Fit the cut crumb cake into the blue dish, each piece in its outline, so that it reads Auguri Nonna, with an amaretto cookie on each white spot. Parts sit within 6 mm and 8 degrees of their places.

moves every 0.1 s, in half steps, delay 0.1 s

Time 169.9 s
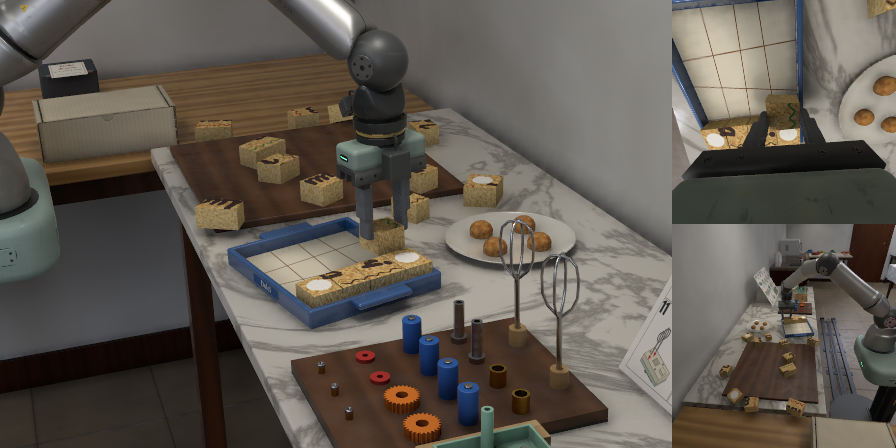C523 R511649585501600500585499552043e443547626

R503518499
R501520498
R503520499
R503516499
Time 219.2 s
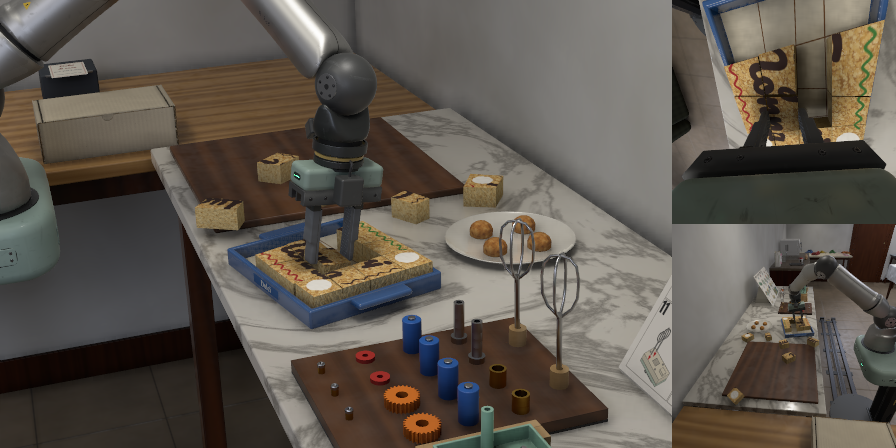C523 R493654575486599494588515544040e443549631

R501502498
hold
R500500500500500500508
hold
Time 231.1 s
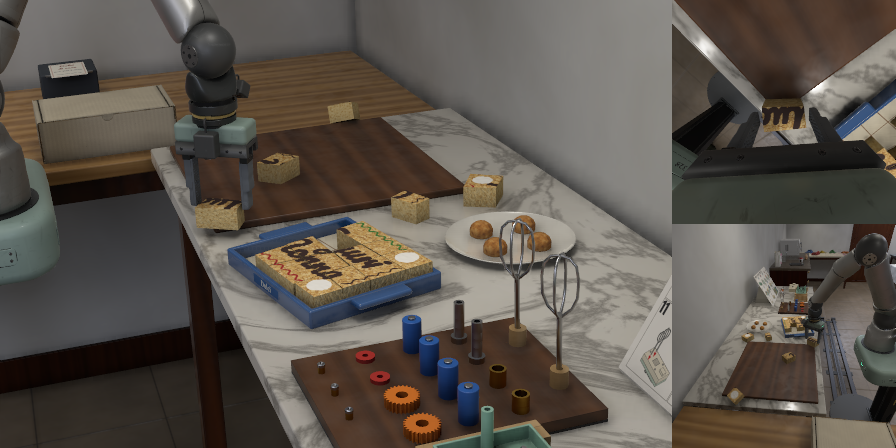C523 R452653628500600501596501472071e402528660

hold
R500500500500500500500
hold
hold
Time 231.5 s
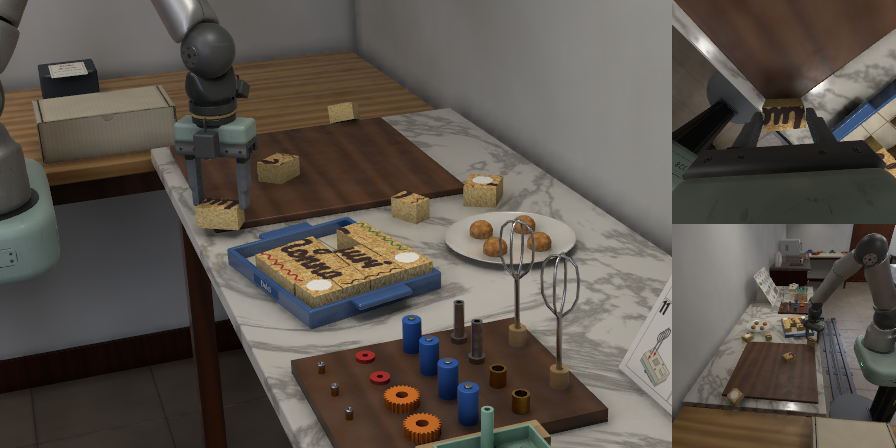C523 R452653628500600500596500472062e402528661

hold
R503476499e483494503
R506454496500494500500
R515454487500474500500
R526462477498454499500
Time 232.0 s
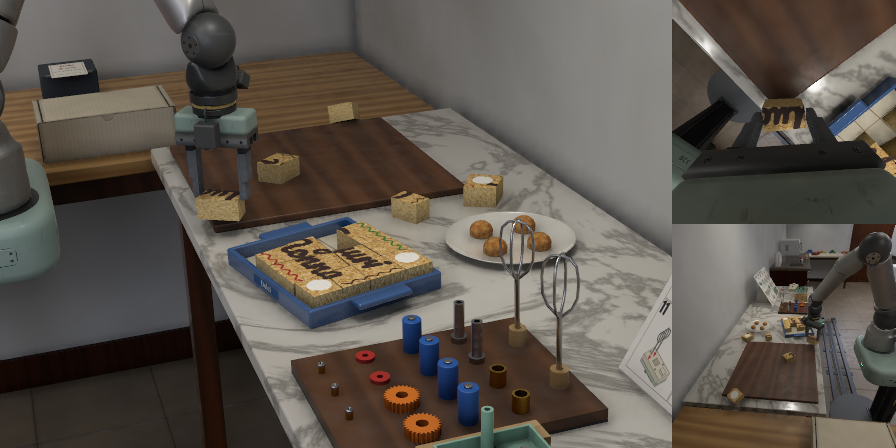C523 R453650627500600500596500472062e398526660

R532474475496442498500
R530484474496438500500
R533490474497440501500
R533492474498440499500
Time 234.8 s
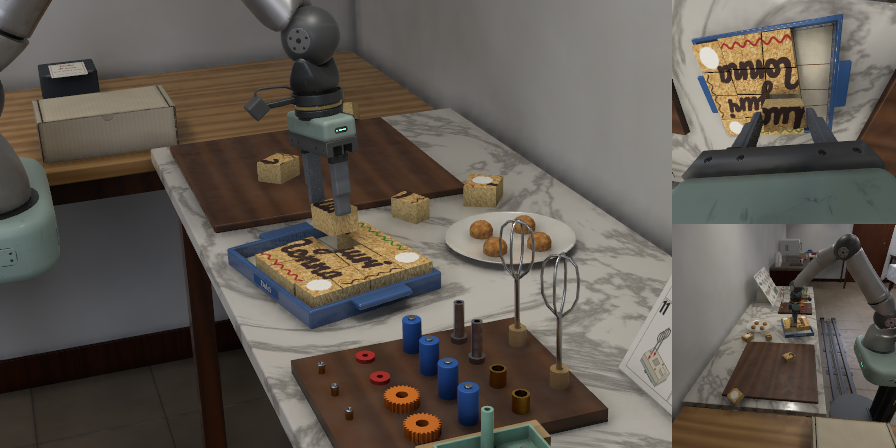C523 R494643594507599491451511586062e425529628

R500520500
R500522500
R501520498
R499518497
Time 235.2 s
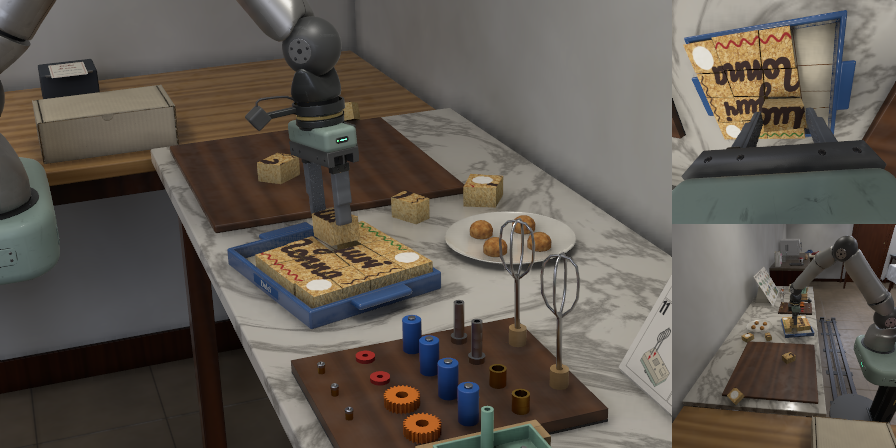C523 R494647594506599491451511586062e427531628

R501520498502500501500
R502520501
R501518498
R499516497
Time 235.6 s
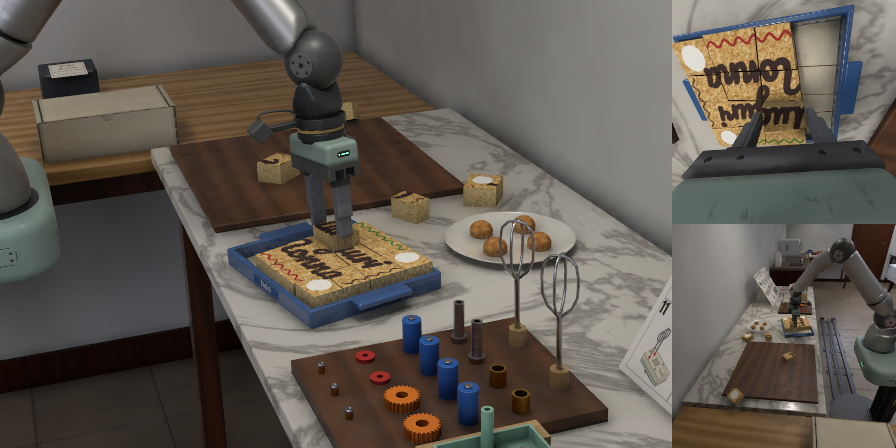C523 R494651593506599491451511587062e429533627

R501512498
R503508499
hold
R500502500
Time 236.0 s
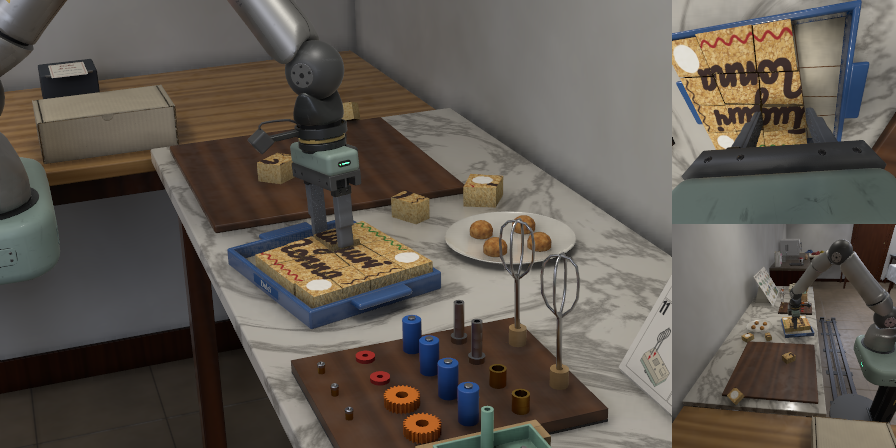C523 R494654593506599491451511587062e431534627

hold
R499500502500500500508
hold
R500500500
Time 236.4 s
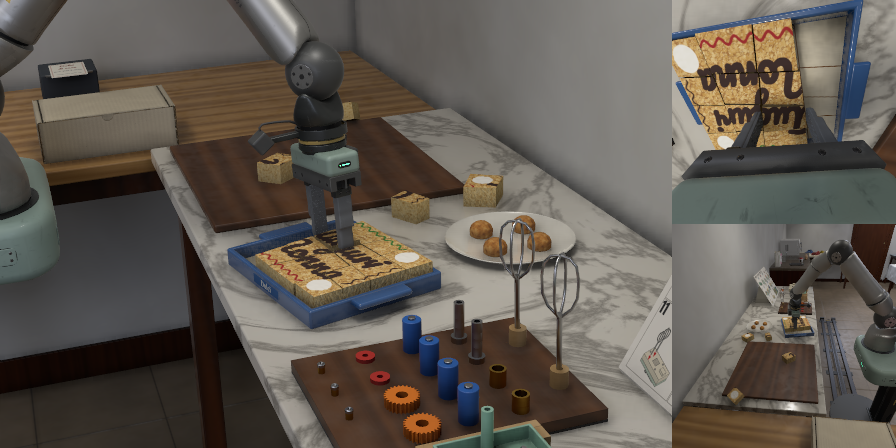C523 R494654593506599491451511587062e431534627

hold
hold
hold
R499478506
R498456519
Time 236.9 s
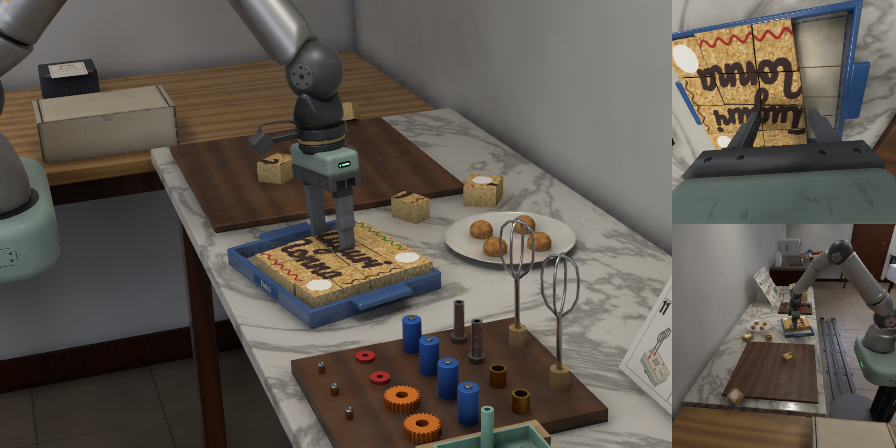C523 R494654593506599491451511587070e431534627

R497458552500494500500
R500472584501488498500
R502484603501486498500
R501490605501484498500e476494546
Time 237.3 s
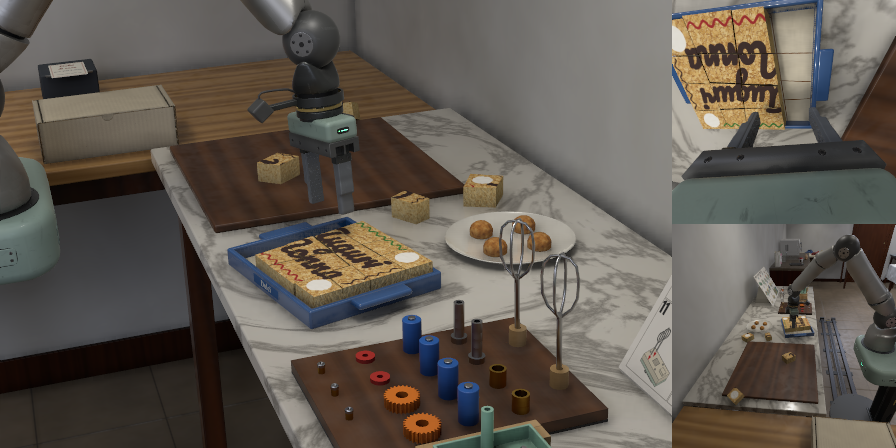C523 R494646604507599492447511584070e424530631

R501496605501484498500
R500496606502484496500
R503496606502484496500
R503496604501484498488
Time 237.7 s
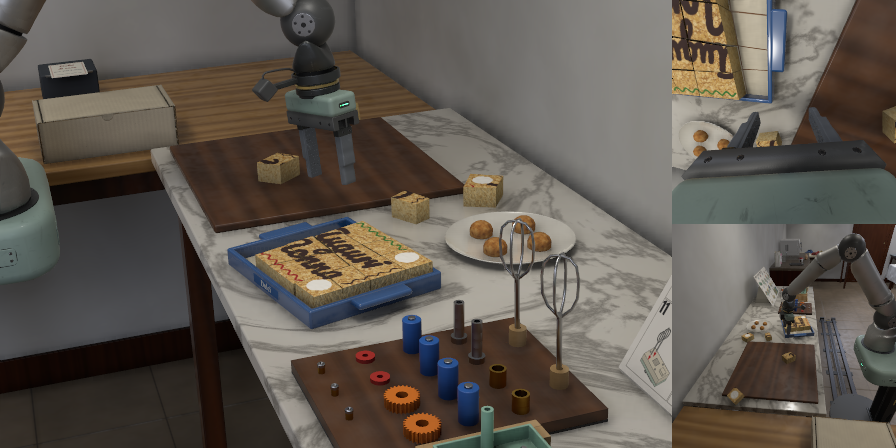C523 R494644628510599494438511577070e419529641

R501496605501484498500
R501496605502482496500
R501496605502482496500
R503496606500484496500
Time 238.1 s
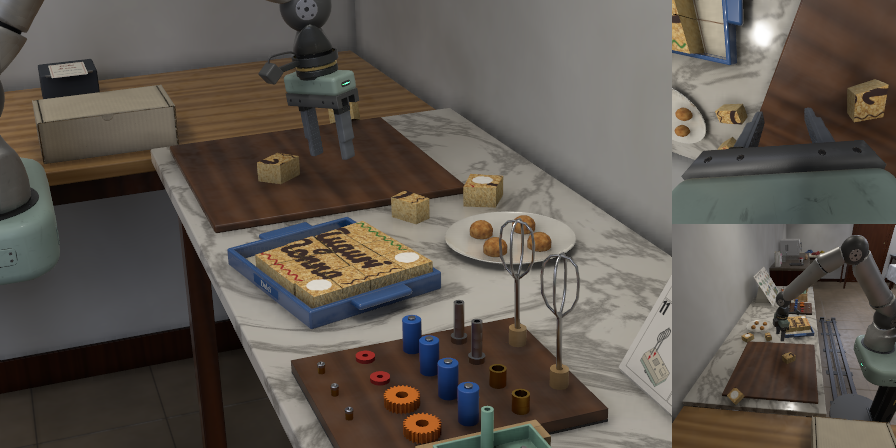C523 R494643651513599496428512569058e416529648

R501496605500484496500e489516546
R501496605501484498500
R503496606501484498500
R503496604500484496500
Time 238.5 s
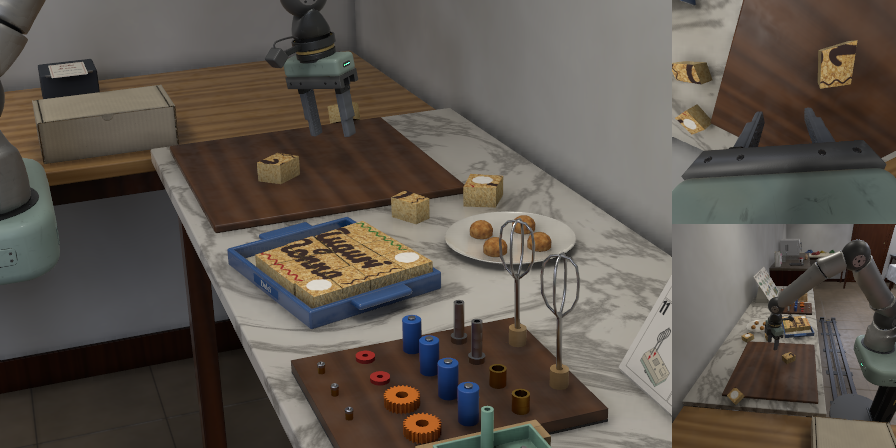C523 R494642677516599498420514558058e414533658

R501496605500484496500
R501496605500484496500
R501496605500484496500
R503496606500482496500
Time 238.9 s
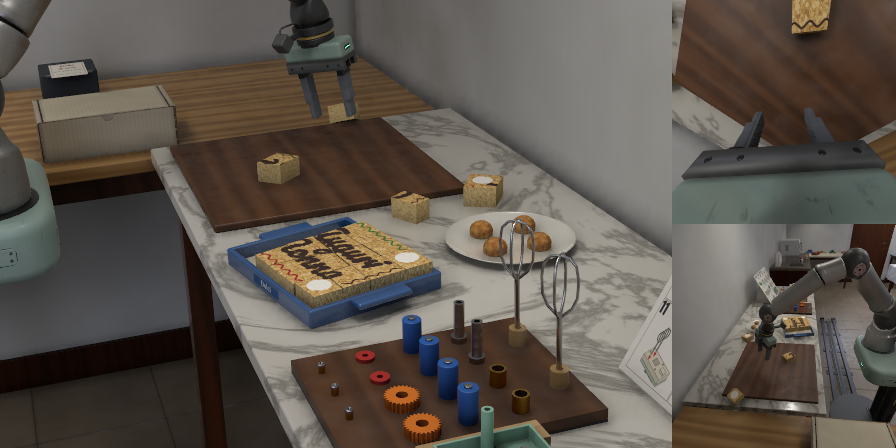C523 R495641700519598499414517548058e413538666

R503496606500482496500e499538544
R501496605500484496500e498542546
R500496606500484496500e502546543
R503496604500484496500e507552541
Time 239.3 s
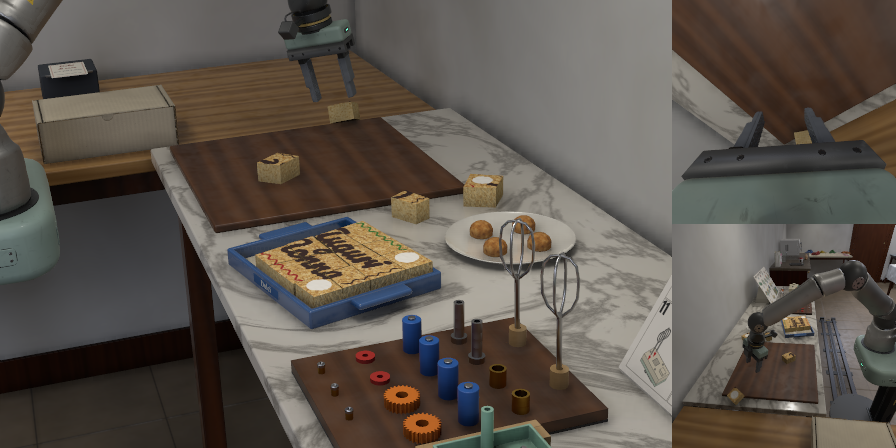C523 R495640724522598501409520536058e413546676

R503498604500484496500
R501502600500486496500
R499508580501492498500
R501512558501496498500
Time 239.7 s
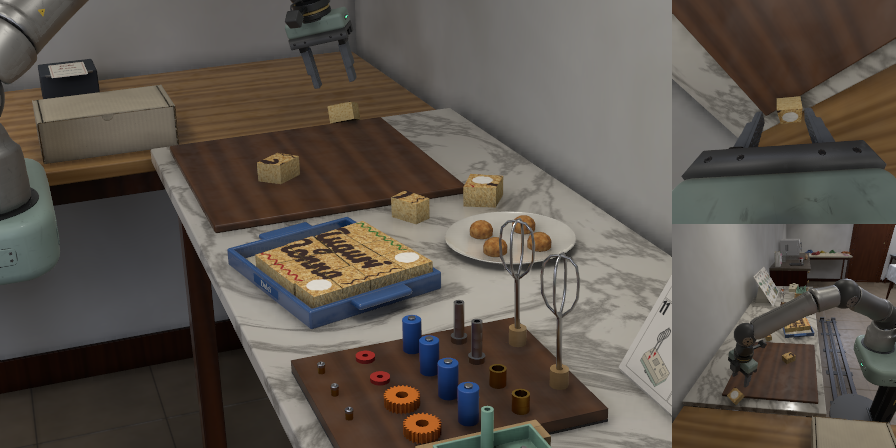C523 R495640744524597503406523526058e415559685

R502508528
R500502509
hold
hold
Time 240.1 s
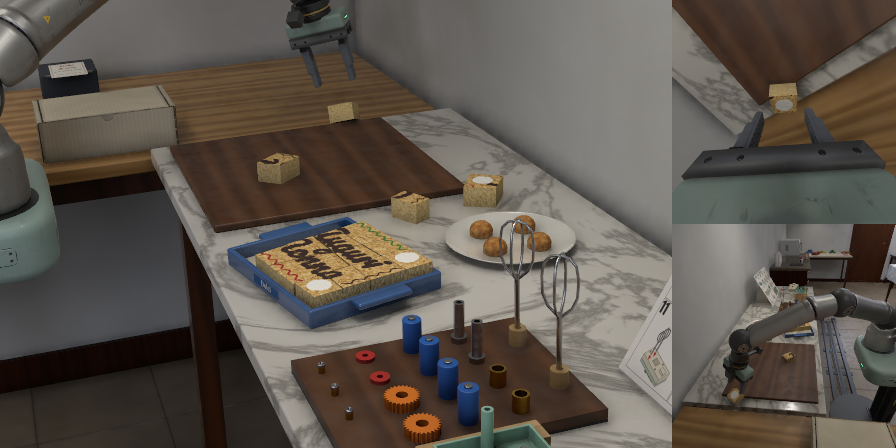C523 R495642752525597504406523525058e417567688

R505516498
R508532497
R510540498
R508540497
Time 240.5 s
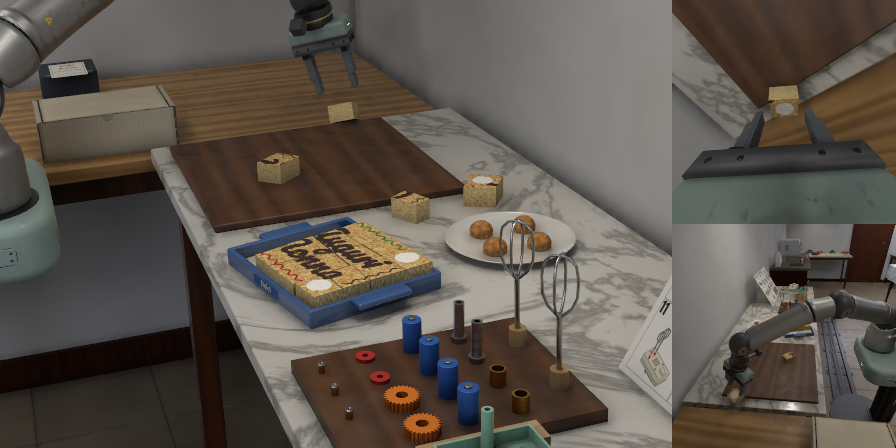C523 R496646751525597504406523525058e418568688

R510540498
R510540498
R507530499
R504520497
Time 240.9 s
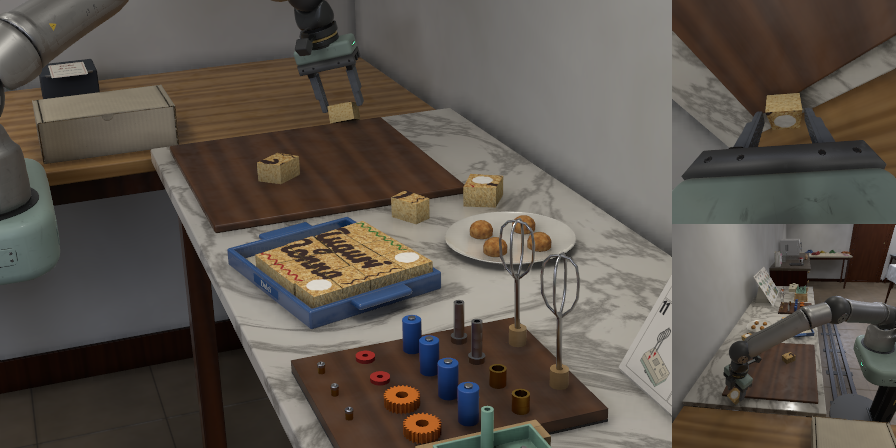C523 R498655751525597504406523525058e420574689

R503510499
hold
hold
R498500499500502500488
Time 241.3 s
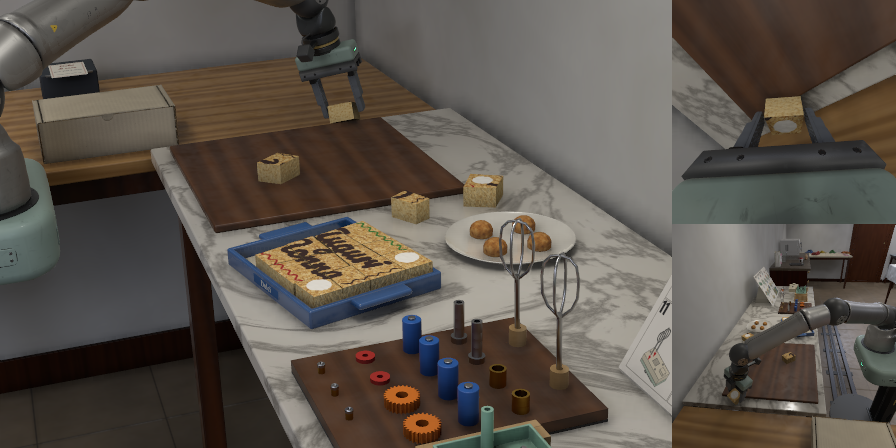C523 R499657751525597504406523525058e421575689

hold
hold
hold
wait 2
R500474500
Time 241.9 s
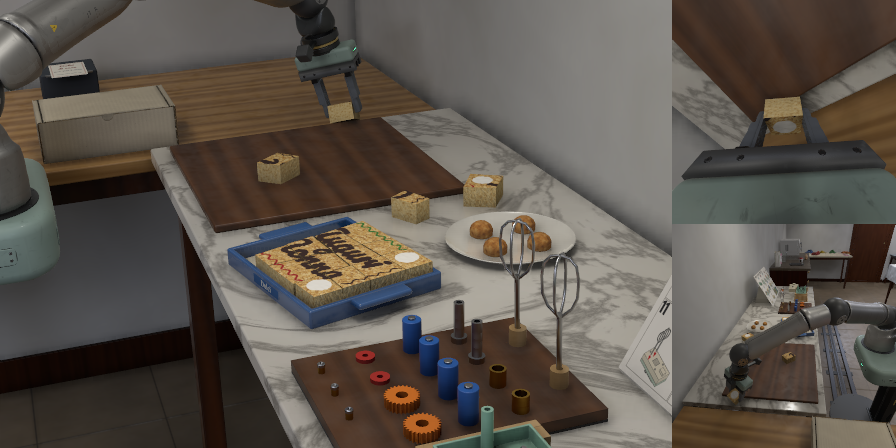C523 R499657751525597504406523526048e420575689

R500448496504498502500
R495436473518494509500
R489444448534488516500
R485476430543486521500
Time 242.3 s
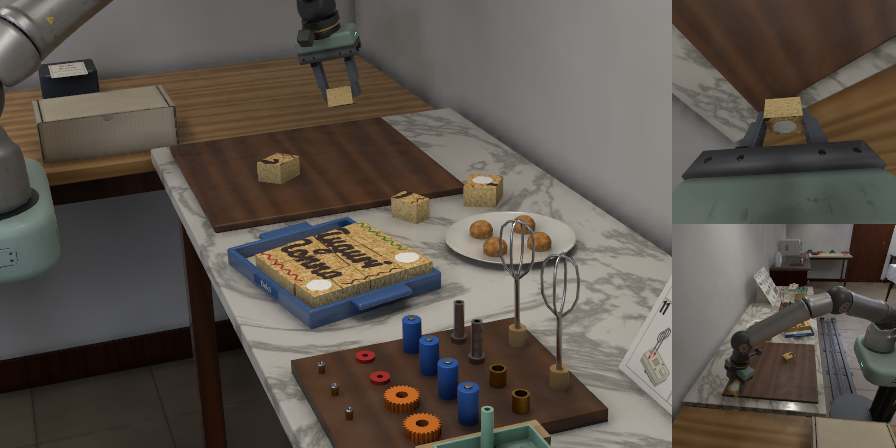C523 R498646747520597514404517524048e420566685

R483516425544486519500e547428389
R487540445530490512500
R492542470513496506500
R496532489
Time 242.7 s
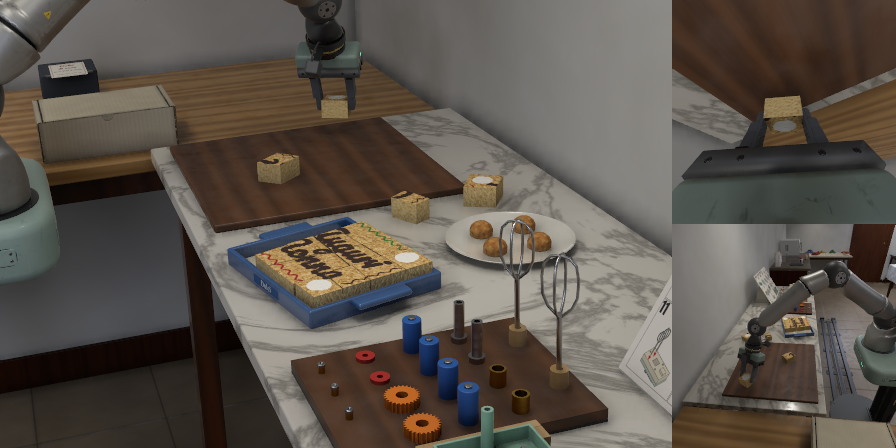C523 R495648734509592539402501519048e428549664

hold
R498500499
hold
R500500500502500501500
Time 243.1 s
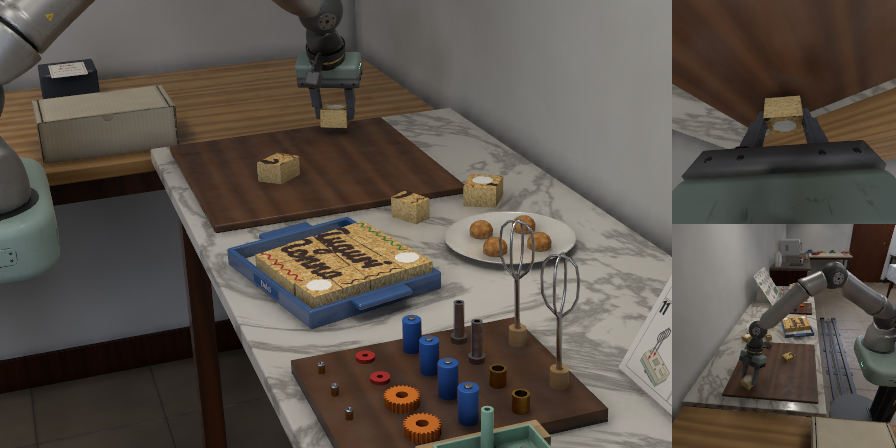C523 R495652733507591540402500518048e430550663

R501506503507500499500
R501512503510500498500
R500514500507500499500
R500512500
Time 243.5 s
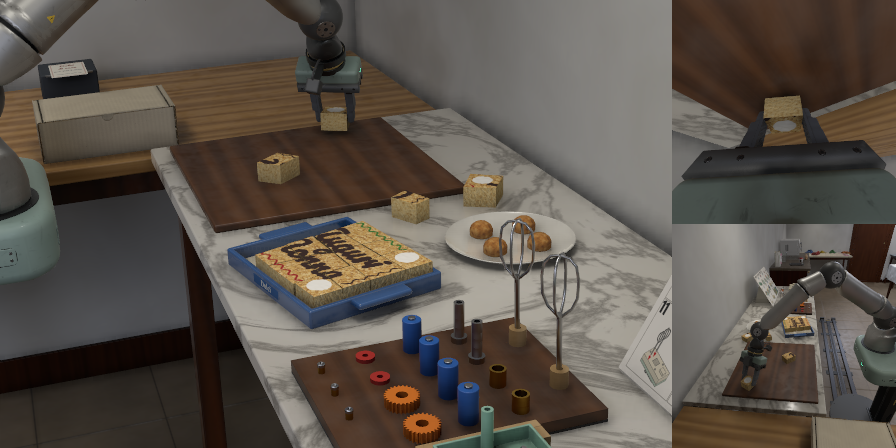C523 R495654733508589544402499518048e432551661

R500510500
R500506500
R500504500
hold
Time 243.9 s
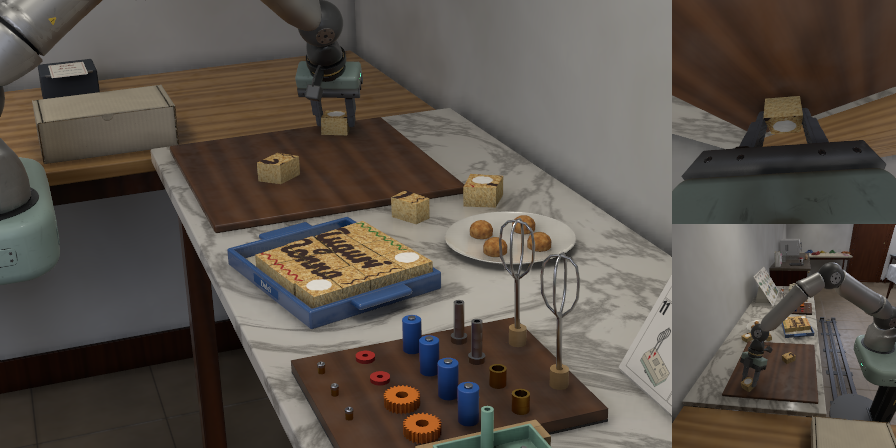C523 R495656733508589545402499518048e433552660

hold
R500502500500500500511
hold
hold
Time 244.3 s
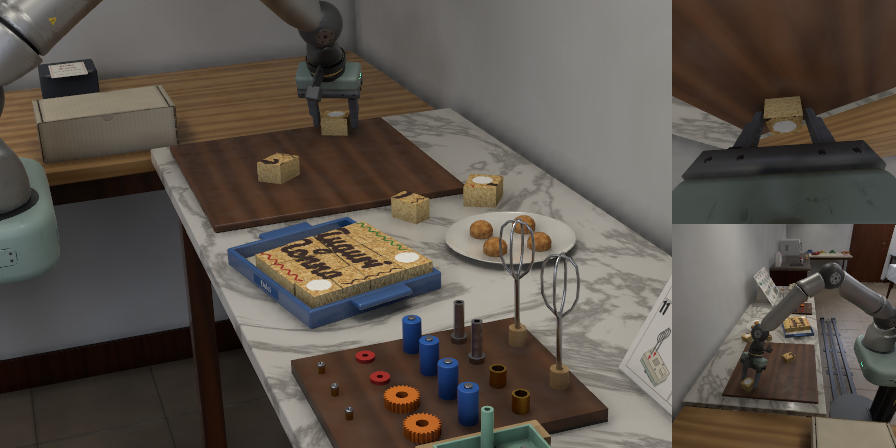C523 R495656733508589545402500518059e433552660

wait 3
R500476500
R500454500499502502500
R500458500497514507500
R500476500492530516500
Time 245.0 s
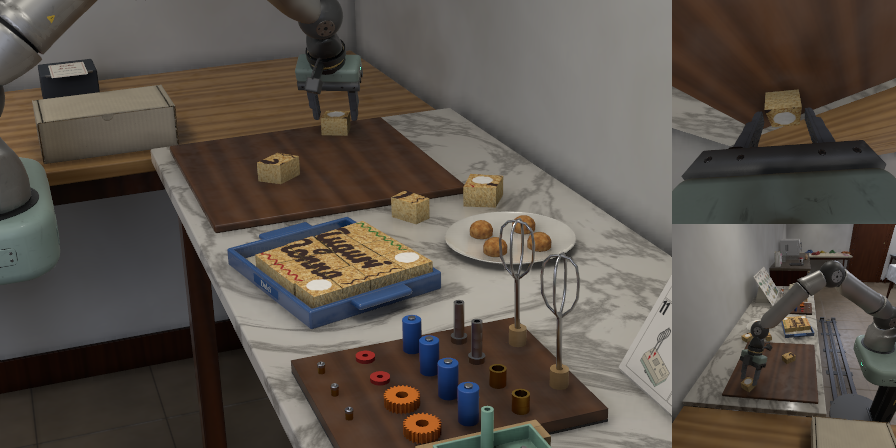C523 R495651733508589545402499519059e431549660

R501486498490544522500
R500492496487552523500
R500498496487556523500
R499498497487556523500
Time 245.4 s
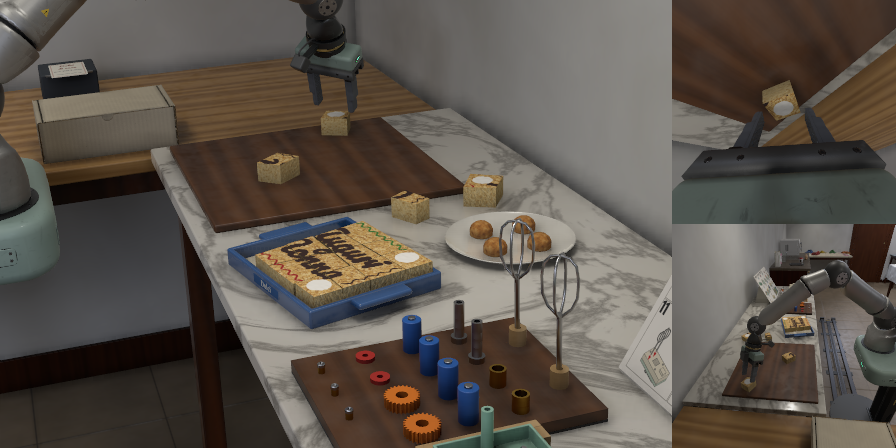C523 R495647732507593536413488548059e426549666

R499498497485556522500
R499498497484558519500
R499496497484558515500
R500496496485558513496
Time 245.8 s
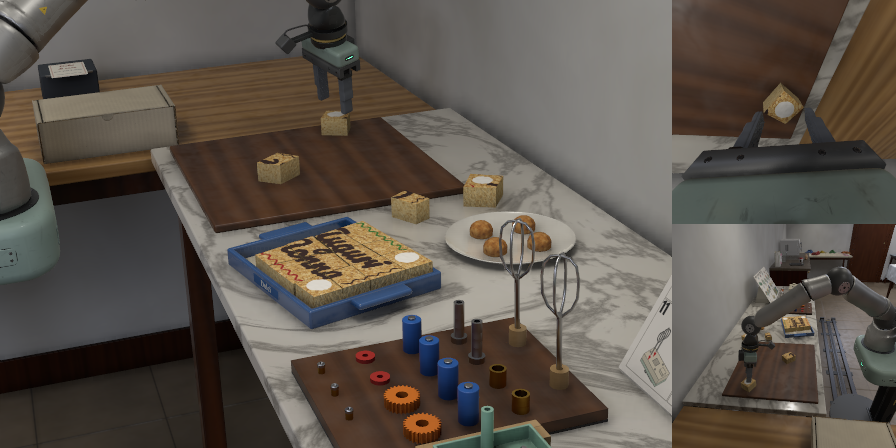C523 R495647732504597523444483581059e422553674

R500496496485560513500e486528533
R499498497484560510500
R498496499485558508500
R502496501486556506500
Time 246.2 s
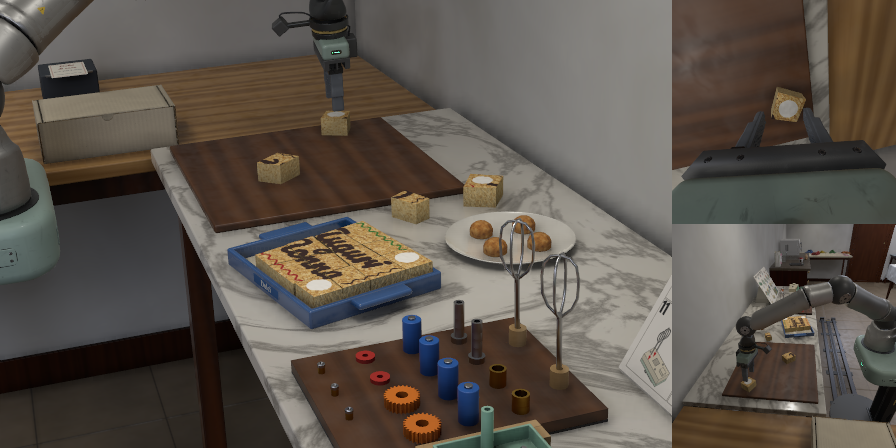C523 R495646731502599510487491599055e420559681

R505502509488542506500
R502508519493524501500
R503506512
R500500504500502500500
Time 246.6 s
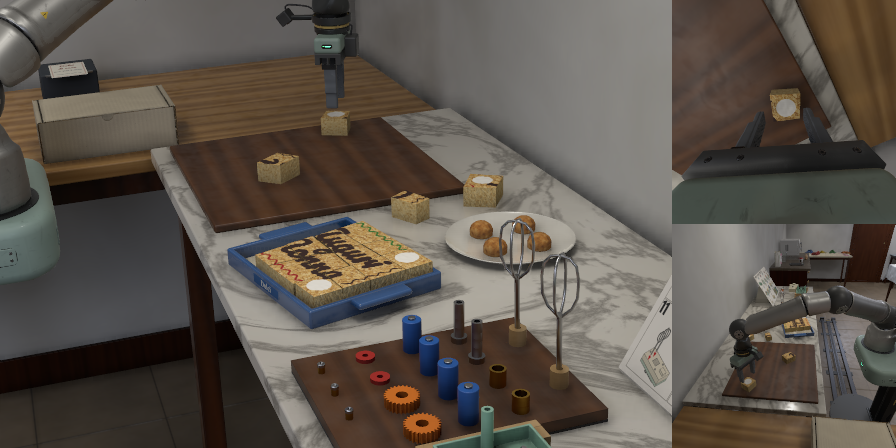C523 R495646732500600501518499598055e420566685

hold
hold
R500522500499498502500
R500540500
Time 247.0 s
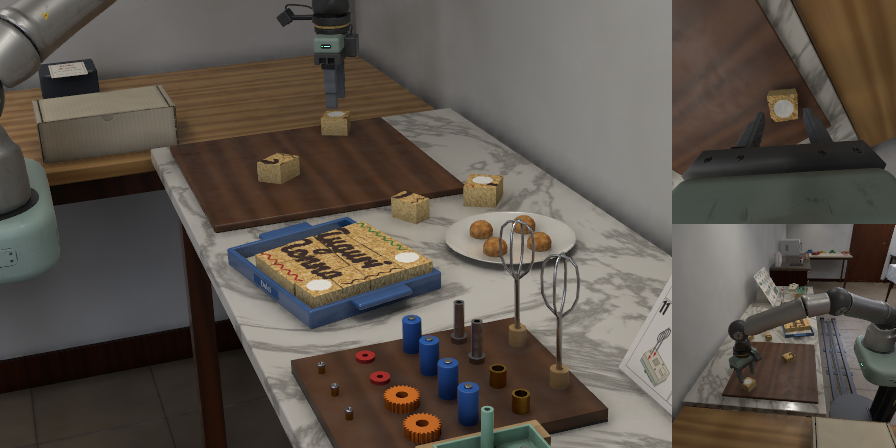C523 R495646733501600501520499598055e421567686

R500540500
R498526499
R498516499
hold
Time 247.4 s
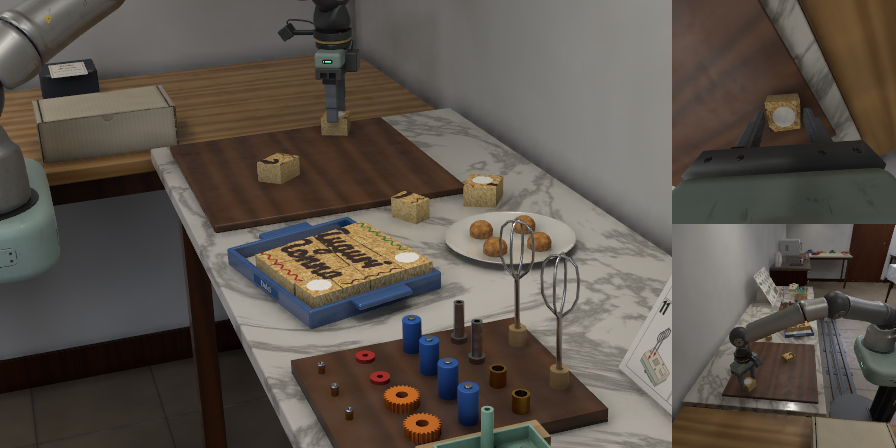C523 R495654733500600500520500598055e422571686

hold
R500500500500500500490
hold
hold
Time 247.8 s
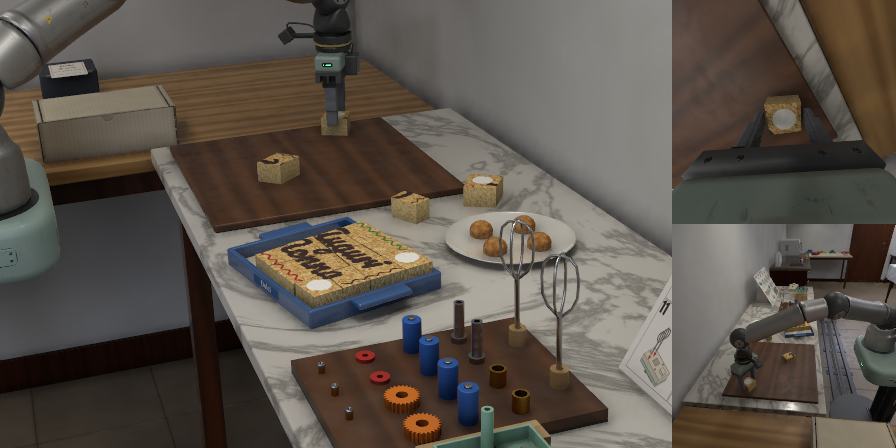C523 R495654733500600500520500598055e422571686

hold
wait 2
R501474498
R501450489
R501444456500508500500
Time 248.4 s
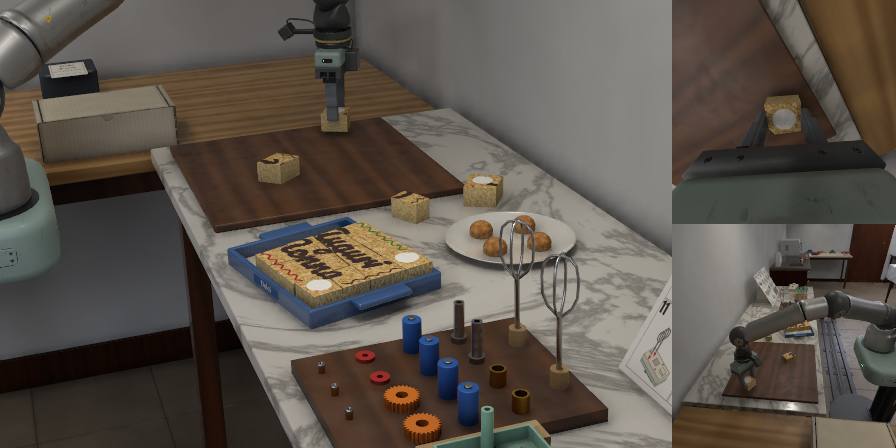C523 R495651733500600500520500598046e422570686

R500454422500516500500
R500468402500520500500e475432473
R500484398500522500500
R501496396500522500500
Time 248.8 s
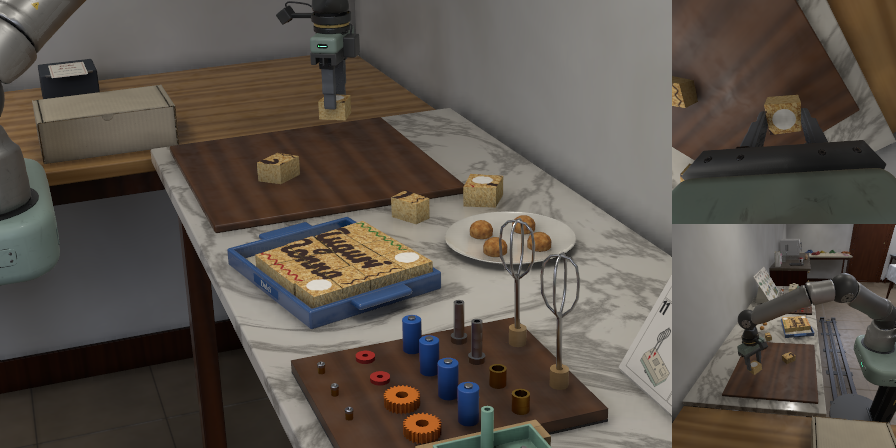C523 R495642716500600501531499595046e418556681

R501498392498522499500
R500500394497522501500
R501500396499520502500
R502500394500520500500
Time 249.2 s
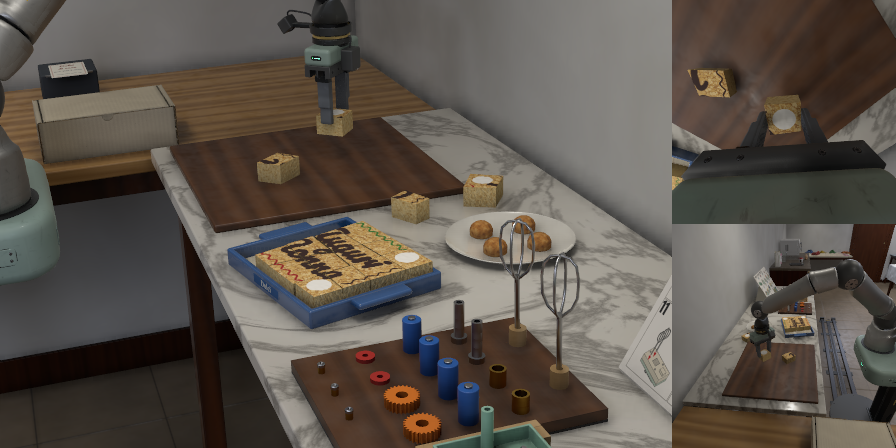C523 R495642692500600500547500588046e416546674

R500498394500522500500
R500498394500522500500e503478470
R501500396500522500500
R501500396500522500500
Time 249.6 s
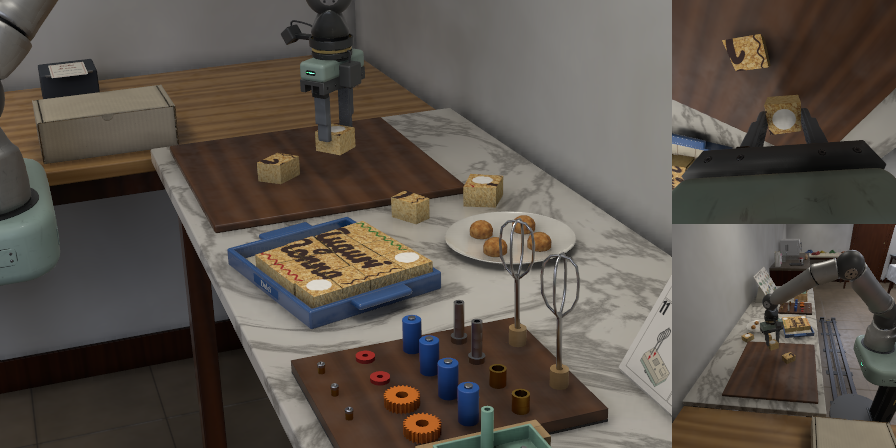C523 R495642668500600501561499579046e416540666

R500500394499522502500
R500500394497520501500
R501500396498520499500
R501498396500522500500
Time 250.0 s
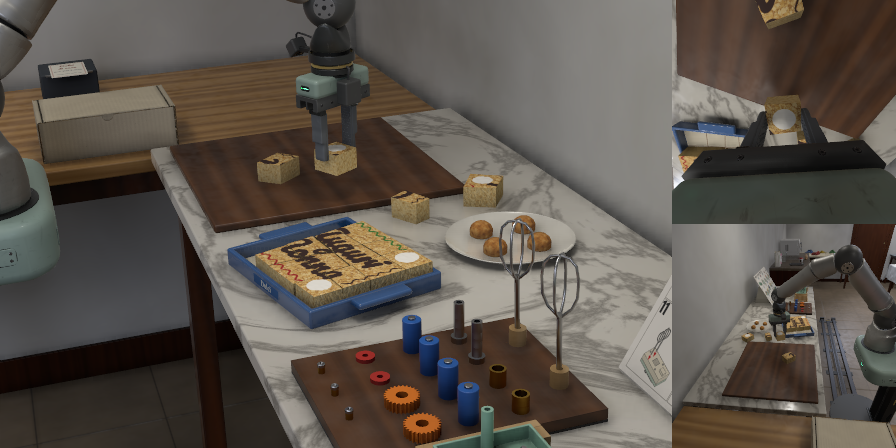C523 R495642645500600500573500568046e419536658

R500500394500522500500e520498467
R499504395500520500500
R501506401500518500500
R501510419500512500500
